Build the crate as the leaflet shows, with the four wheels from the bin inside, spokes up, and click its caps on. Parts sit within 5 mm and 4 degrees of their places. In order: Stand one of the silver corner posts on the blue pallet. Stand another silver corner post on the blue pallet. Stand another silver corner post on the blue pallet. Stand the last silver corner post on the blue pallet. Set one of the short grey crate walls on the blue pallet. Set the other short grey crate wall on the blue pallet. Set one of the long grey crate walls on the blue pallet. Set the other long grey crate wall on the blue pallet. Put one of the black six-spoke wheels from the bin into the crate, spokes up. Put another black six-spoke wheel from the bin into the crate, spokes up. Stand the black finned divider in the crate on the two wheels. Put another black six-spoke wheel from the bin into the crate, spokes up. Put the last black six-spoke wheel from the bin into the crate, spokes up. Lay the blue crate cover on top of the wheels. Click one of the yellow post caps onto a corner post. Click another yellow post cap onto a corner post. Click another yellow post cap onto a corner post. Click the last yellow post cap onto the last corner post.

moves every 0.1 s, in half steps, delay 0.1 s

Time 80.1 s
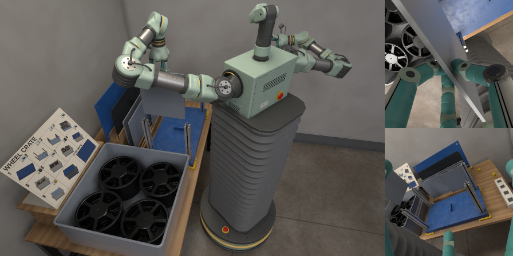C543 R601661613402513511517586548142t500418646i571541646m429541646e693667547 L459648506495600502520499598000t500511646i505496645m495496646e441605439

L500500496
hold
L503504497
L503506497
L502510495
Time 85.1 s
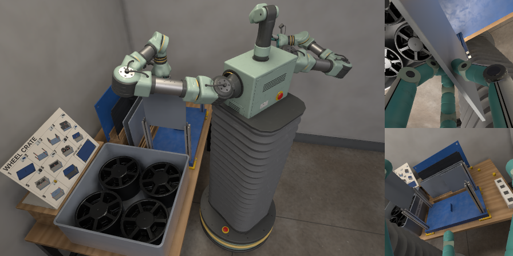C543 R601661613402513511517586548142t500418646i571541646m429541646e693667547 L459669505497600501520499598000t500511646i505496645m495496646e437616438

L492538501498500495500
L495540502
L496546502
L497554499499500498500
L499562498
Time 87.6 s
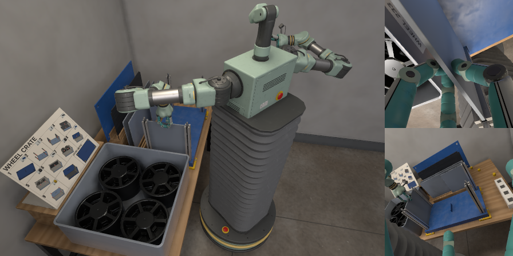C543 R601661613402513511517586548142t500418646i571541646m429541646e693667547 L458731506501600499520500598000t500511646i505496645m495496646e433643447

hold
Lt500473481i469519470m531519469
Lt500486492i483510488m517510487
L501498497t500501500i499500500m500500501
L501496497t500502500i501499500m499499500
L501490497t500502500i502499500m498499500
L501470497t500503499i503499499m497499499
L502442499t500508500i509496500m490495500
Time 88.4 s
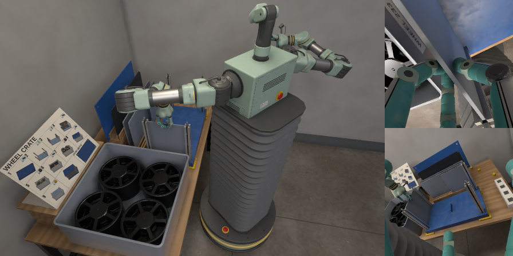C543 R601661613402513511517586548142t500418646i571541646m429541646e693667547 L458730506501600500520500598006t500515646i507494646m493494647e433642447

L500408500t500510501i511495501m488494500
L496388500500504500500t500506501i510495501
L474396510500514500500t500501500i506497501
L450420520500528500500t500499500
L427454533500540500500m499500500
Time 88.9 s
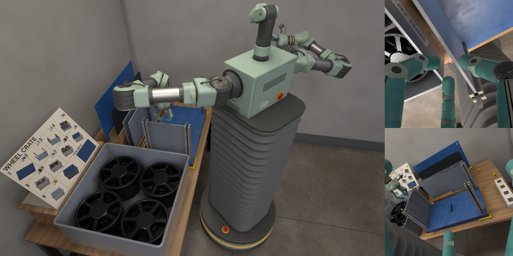C543 R601661613401513511517586548142t500418646i571541646m429541646e693667547 L456712507501600500524500597029t500523646i519489646m481488646e433634443

L414480538500546500500
L411498540500548500500e497482532
L408502539500548500500
L410502538501548502500
L410502538501550502500
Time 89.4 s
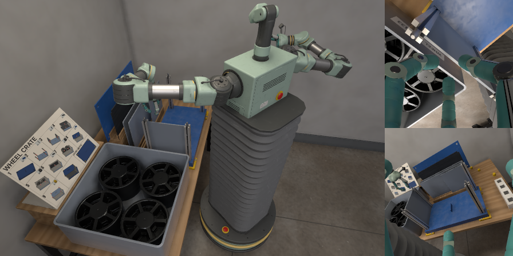C543 R601661613402513511517586548142t500418646i571541646m429541646e693667547 L440709515501600499551500586029t500523646i519488646m480488646e433630447

L412504537501550502500
L410504538501550502500
L411504540503550501500
L411502540503550501500
L411502540503548501500
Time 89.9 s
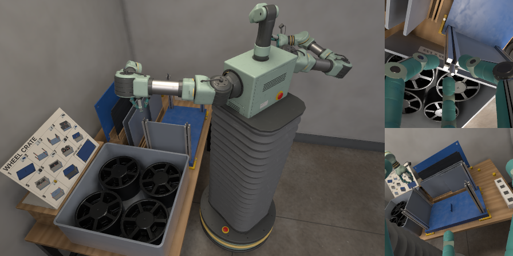C543 R601661613402513511517586548142t500418646i571541646m429541646e693667547 L419710524501600500580500560029t500523646i519488646m480488646e432630460

L410502538501548502500
L413502537501548502500
L419502534501546502500
L434500529501538502500
L451500522501528502500
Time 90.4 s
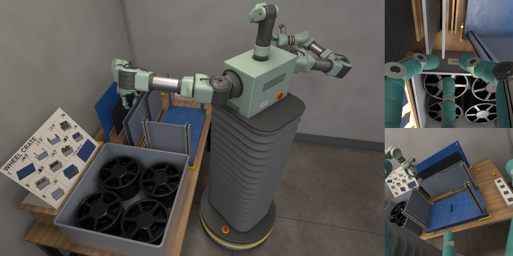C543 R601661613402513511517586548142t500418646i571541646m429541646e693667547 L403711532501600500594499533029t500523646i519488646m480488646e433632471

L472500510501518502500
hold
hold
hold
hold
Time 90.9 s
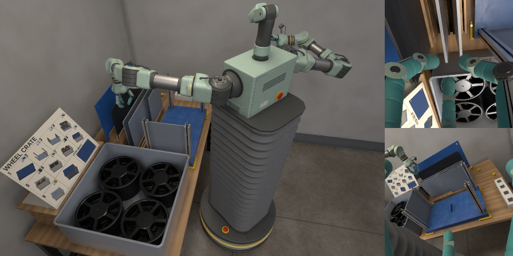C543 R601661613402513511517586548142t500418646i571541646m429541646e693667547 L396711535500600500598500520029t500523646i519488646m480488646e434634478

hold
B501500495
B503499482
B506498463
B509496448
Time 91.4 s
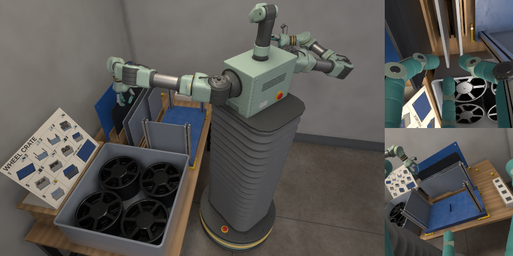C543 R607660612402514516520586548142t500418646i571541646m429541646e696667542 L398711544500600500599500515029t500523646i519488646m480488646e434634486

B511496440
B511496441
L502496499 B509497449
B506497465
B503499482
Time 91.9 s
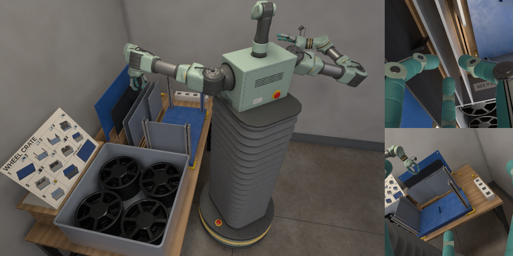C543 R629661610407513534528586543142t500418646i571541646m429541646e703667522 L411711582500600500600500497029t500523646i519488646m480488646e435634517

B502501485
B504503472
B506505456
B507506450
B507505455
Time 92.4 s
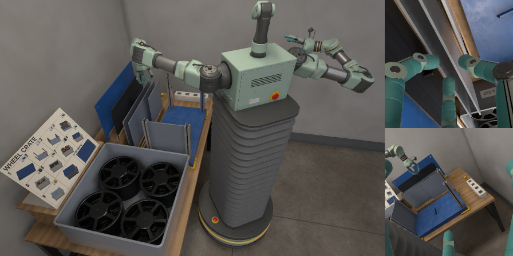C543 R640661602411513544533586539142t500418646i571541646m429541646e703667509 L420711600500600500599500485029t500523646i519488646m480488646e437634534

B505503470
hold
hold
hold
hold
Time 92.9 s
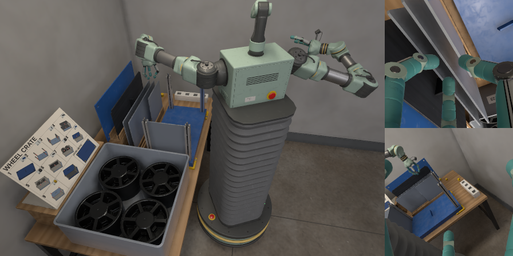C543 R645661599414513549535586538142t500418646i571541646m429541646e703667502 L425711609500600500598500480029t500523646i519488646m480488646e438634541

hold
hold
hold
L501498497
hold
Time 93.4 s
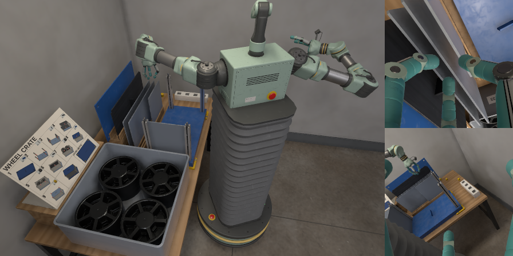C543 R645661600414513549535586538142t500418646i571541646m429541646e703667502 L425711609500600500598500480029t500523646i519488646m480488646e438634542

hold
hold
hold
hold
L499520498
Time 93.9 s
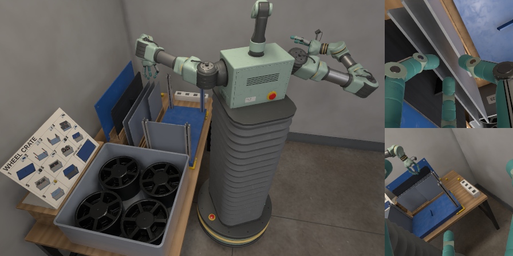C543 R645661600414513549535586538142t500418646i571541646m429541646e703667502 L425711609500600500598500480029t500523646i519488646m480488646e438634542

L499544498
L500576496
L499598498
L499608498
L499606498
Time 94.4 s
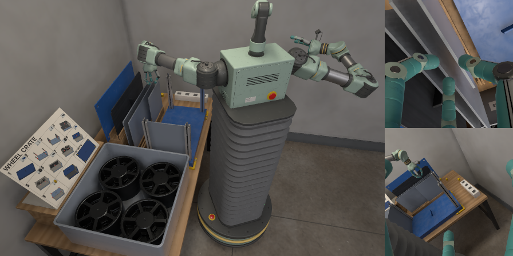C543 R645661600414513549535586538142t500418646i571541646m429541646e703667502 L425726609500600500598500480029t500523646i519488646m480488646e440643544

L499588498
L500566496
L501538497
hold
hold
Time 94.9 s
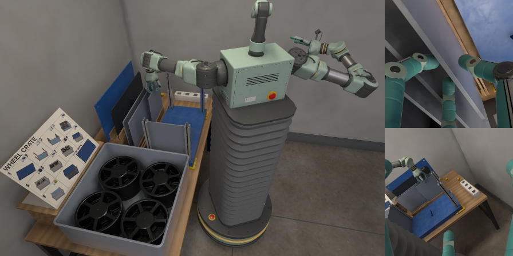C543 R645661600414513549535586538142t500418646i571541646m429541646e703667502 L425740609500600500598500480029t500523646i519488646m480488646e443653547

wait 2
Lt500495500i496503500m504502500
hold
Lt500495500m504502500
Lt500495500i496502500m504503500
Lt500495500i496502500m504503500
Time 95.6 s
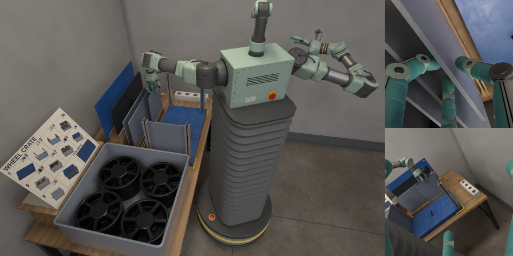C543 R645661600414513549535586538142t500418646i571541646m429541646e703667502 L425740609500600500598500480020t500517647i516491646m484490646e443653547

Lt500495500i496502500m504503500
Lt500495500i496503500m504502500
Lt500497500i496503500m504502500
Lt500501500i495503500m500501500
Li494503499m499500499
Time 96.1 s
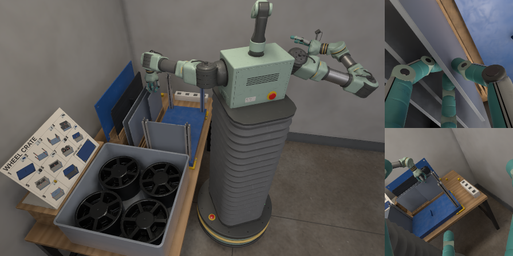C543 R645661600414513549535586538142t500418646i571541646m429541646e703667502 L425740609500600500598500480010t500512647i511493647m489493647e443653547

Lt500500499i494504499
Li494504499
Lt500487494i486509490m515508492
Lt500476486i474516477m528516480
Lt500469479i468521465m534520470
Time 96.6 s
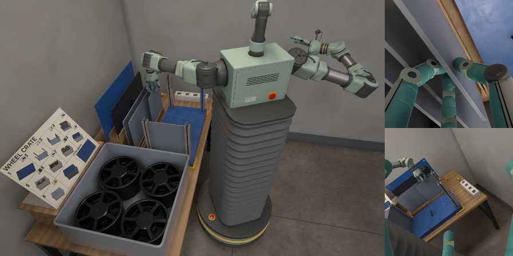C543 R645661600414513549535586538142t500418646i571541646m429541646e703667502 L425740609500600500598500480002t500512647i504495646m492495644e443653547

Li469520467m530518471
Lm530518472
hold
L499488498
L498474496500498500500
L498448496
L500418496
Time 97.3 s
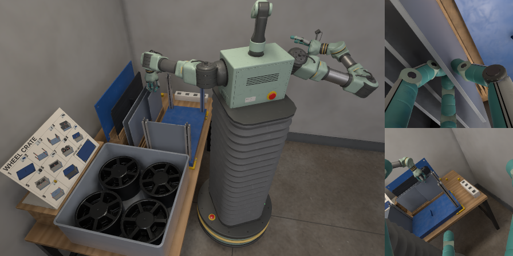C543 R645661600414513549535586538142t500418646i571541646m429541646e703667502 L425739609500600500598500480000t500511646i504496645m494495644e442652546

L501390497
L501370497
L503360497
L505354496
L506354495
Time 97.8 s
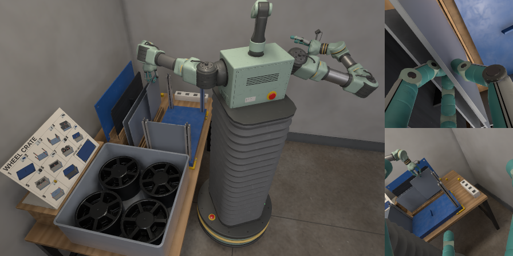C543 R645661600414513549535586538142t500418646i571541646m429541646e703667502 L425718609500600500598500481000t500511646i504495645m494495644e438638543

L506352495
L506354495
L507354497
L509354496
L509354496
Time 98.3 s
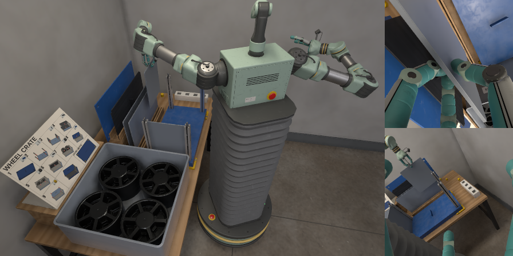C543 R645661600414513549535586538142t500418646i571541646m429541646e703667502 L426685609500600500598500481000t500511646i504495645m494495644e439618539

L508354494
L506354495
L514360498500494500500
L525370502500486500500
L538400507500472500500
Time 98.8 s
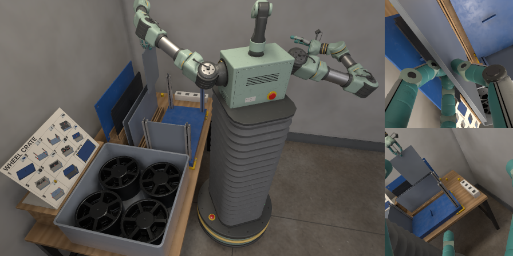C543 R645661600414513549535586538142t500418646i571541646m429541646e703667502 L428658609500600500598500481000t500511646i504495645m494495644e445606540

L549440511500462500500
L557476514501454502500
L559494515501452502500
L559500515503452501500
L557500516502452499500
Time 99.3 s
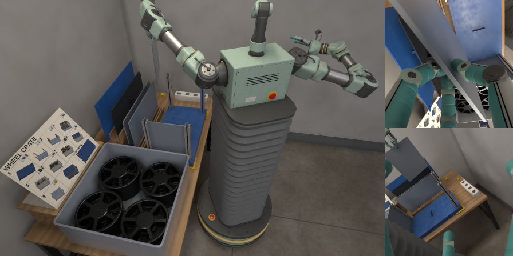C543 R645661600414513549535586538142t500418646i571541646m429541646e703667502 L439646612499600500599501511000t500511646i504495645m494495644e451599543

L559500515502450499500
L559500515502450499500
L559500515503450501500
L559500515503450501500
L557500516503450501500
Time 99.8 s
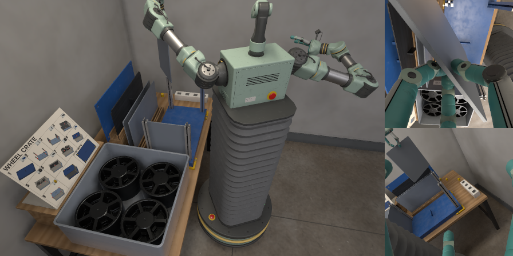C543 R645661600414513549535586538142t500418646i571541646m429541646e703667502 L451646616498600501589501545000t500511646i504495645m494495644e454598546

L559500515502452499500
L557500516502452499500
L557500516502450499500
L558500518503450501500
L557498516503450501500
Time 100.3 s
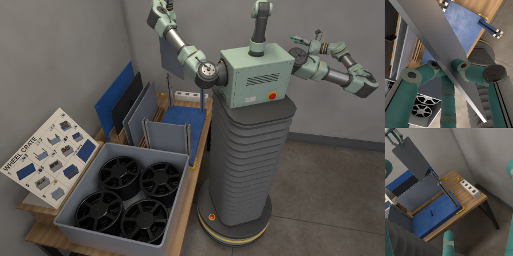C543 R645661600414513549535586538142t500418646i571541646m429541646e703667502 L463647620498600502571501571000t500511646i504495645m494495644e458598549

L559498515503452501500
L557498516503450501500
L557500516503452501500
L555500515502452499500
L550500513502458499500
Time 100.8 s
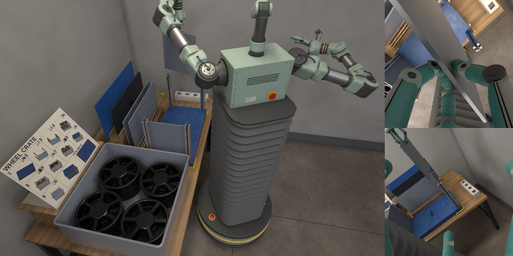C543 R645661600414513549535586538142t500418646i571541646m429541646e703667502 L476647625496600502539500592000t500511646i504495645m494495644e465598555

L539498509502466499500
L524498505500478500500
L511498500500488500500
hold
hold
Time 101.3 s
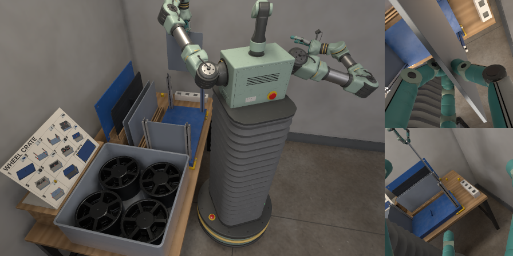C543 R645661600414513549535586538142t500418646i571541646m429541646e703667502 L483648627495600501520499598000t500511646i504495645m494495644e469598558

hold
hold
L500496496
hold
hold
hold
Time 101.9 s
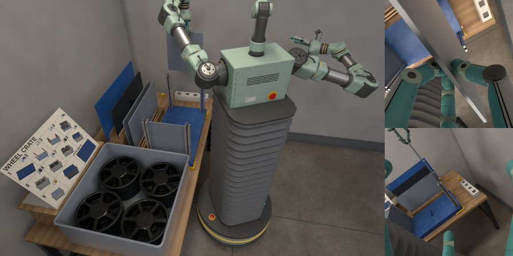C543 R645661600414513549535586538142t500418646i571541646m429541646e703667502 L483648627495600501520499598000t500511646i504495645m494495644e469598558

L498496495
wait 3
L498498496501500502500
L498500496
L498502496502502504500
L498504496
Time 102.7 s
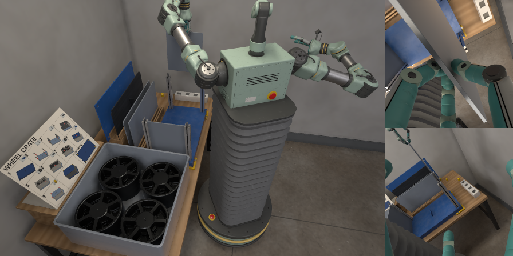C543 R645661600414513549535586538142t500418646i571541646m429541646e703667502 L483648627495600502520499598000t500511646i504495645m494495644e469598557

L498506496500504504500
L498506496
L498506496500504504500
L497506497
hold
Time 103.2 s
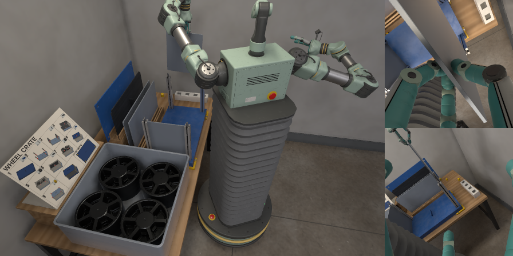C543 R645661600414513549535586538142t500418646i571541646m429541646e703667502 L483650627492600502522500598000t500511646i504495645m494495644e469599558

L497504497501500502500
L498506496
L500510496
L502510495
L504508494
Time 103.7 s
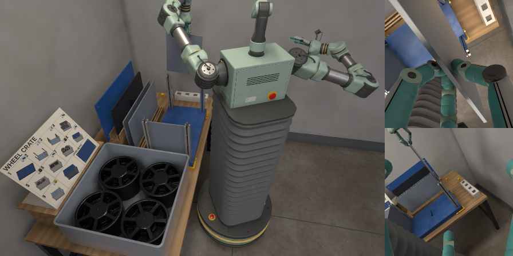C543 R645661600414513549535586538142t500418646i571541646m429541646e703667502 L483652627491600502522500598000t500511646i504495645m494495644e468600558

L505508496
L504510494
L500510496
L498510496
L495510498
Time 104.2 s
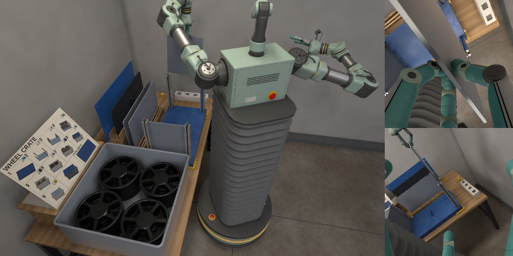C543 R645661600414513549535586538142t500418646i571541646m429541646e703667502 L483654627491600502522500598000t500511646i504495645m494495644e467601558

L494508496
hold
hold
L498498496
hold
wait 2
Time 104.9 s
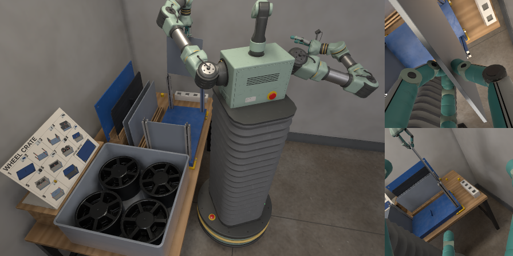C543 R645661600414513549535586538142t500418646i571541646m429541646e703667502 L483656627491600502522500598000t500511646i504495645m494495644e467602558

hold
L497498497
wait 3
L498496496
L498492496
L498484496
L498478496
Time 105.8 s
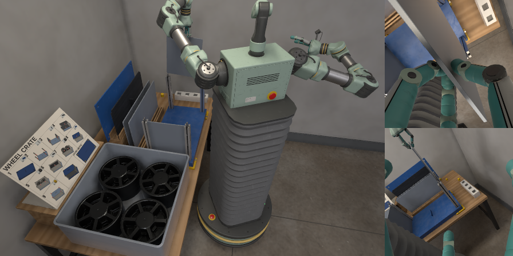C543 R645661600414513549535586538142t500418646i571541646m429541646e703667502 L483656627491600502522500598000t500511646i504495645m494495644e467602558

L500474496
L500472496
L498472496
L498472496
L498478495
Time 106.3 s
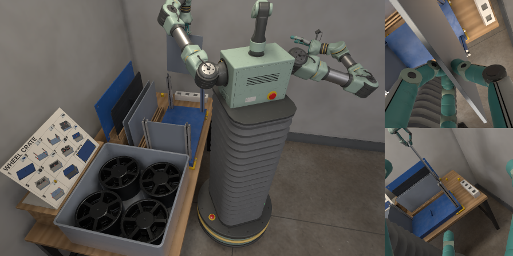C543 R645661600414513549535586538142t500418646i571541646m429541646e703667502 L483651627491600502522500597000t500511646i504495645m494495644e469599558

L498484495
L498490495
hold
hold
L498496496
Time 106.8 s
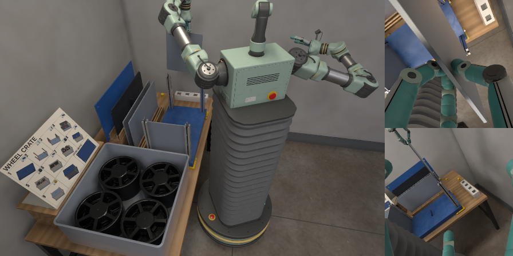C543 R645661600414513549535586538142t500418646i571541646m429541646e703667502 L483649627491600502522500598000t500511646i504495645m494495644e469598558

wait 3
L498498496
L498500496499500498500
L498504496
L500506496500500496500
L499506494
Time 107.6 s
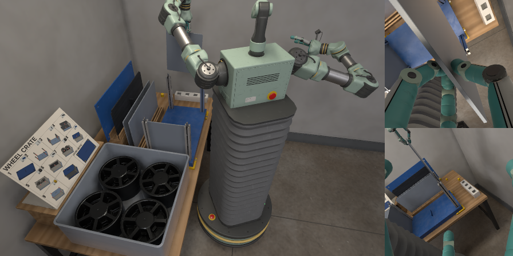C543 R645661600414513549535586538142t500418646i571541646m429541646e703667502 L483649627492600502522500598000t500511646i504495645m494495644e469599558

L498506495500500496500
L498506495
L498506495
L500504496499498498500
L500504496
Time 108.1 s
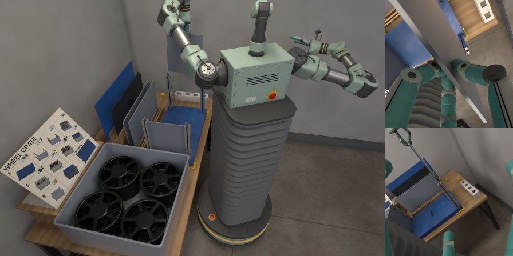C543 R645661600414513549535586538142t500418646i571541646m429541646e703667502 L483651627494600501522500598000t500511646i504495645m494495644e468600558

L500506496
L500508496
L502510495
L504508494
L506506495
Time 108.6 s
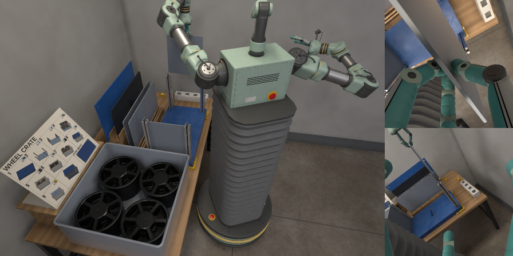C543 R645661600414513549535586538142t500418646i571541646m429541646e703667502 L483653627494600501521500598000t500511646i504495645m494495644e467601558

L505506496
L502510495
L498512496
L494512496
L492510497
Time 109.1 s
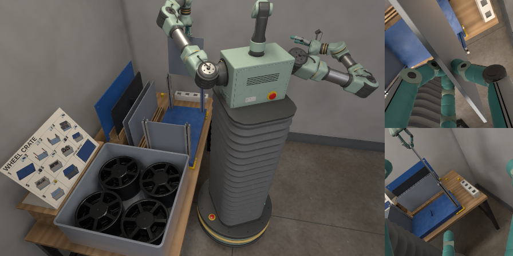C543 R645661600414513549535586538142t500418646i571541646m429541646e703667502 L484656626494600501521500598000t500511646i504495645m494495644e466602558

hold
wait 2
L498498496
hold
hold
L497498497
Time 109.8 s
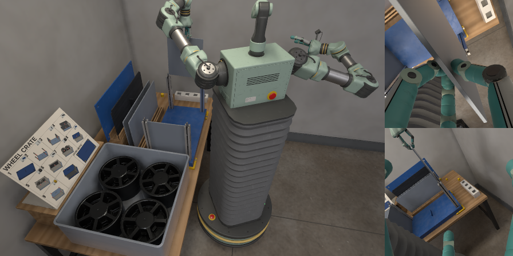C543 R645661600414513549535586538142t500418646i571541646m429541646e703667502 L483657627494600501521500598000t500511646i504495645m494495644e466603558

L497502497
L497506497
L497508497
L498510496
L500508496
L505506496
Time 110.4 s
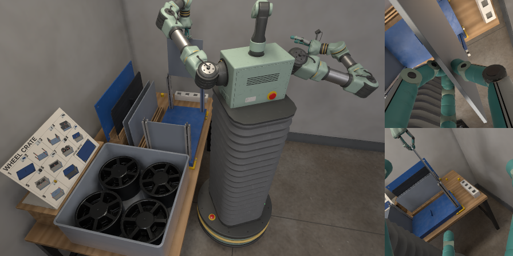C543 R645661600414513549535586538142t500418646i571541646m429541646e703667502 L483659627494600501521500598000t500511646i504495645m494495644e465604558

L505506496
L503510497
L500512496
L498512496
L498512496
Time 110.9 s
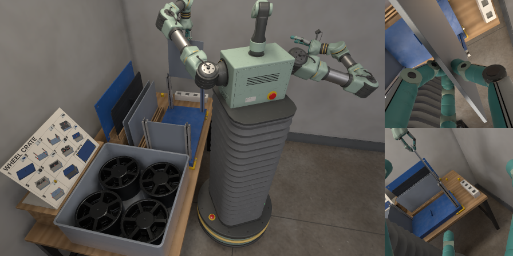C543 R645661600414513549535586538142t500418646i571541646m429541646e703667502 L484662627494600501521500598000t500511646i504495645m494495644e465605559

L498512496
hold
L498502496
hold
hold
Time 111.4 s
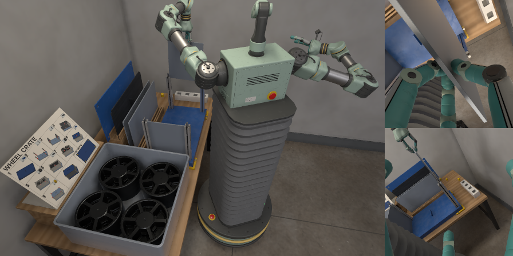C543 R645661600414513549535586538142t500418646i571541646m429541646e703667502 L484664627494600501521500598000t500511646i504495645m494495644e464607559

L494510496501500497500
L492524497
L488534497500500496500
L488538497500500496500
L488536497499500494500
L490538498
